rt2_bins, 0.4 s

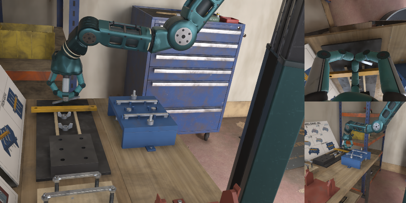R 555 129 24, 0 0 -100, -98 19 0, 10, tips 0 -14 136, 8 5 136, -14 8 137. Base. Camera 213 987 442, 7 -91 -40, -98 -14 13

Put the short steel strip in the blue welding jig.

0 128 128 140 128 128 128 255 128 128 128 128 128 128 128 128 128 128 128 128
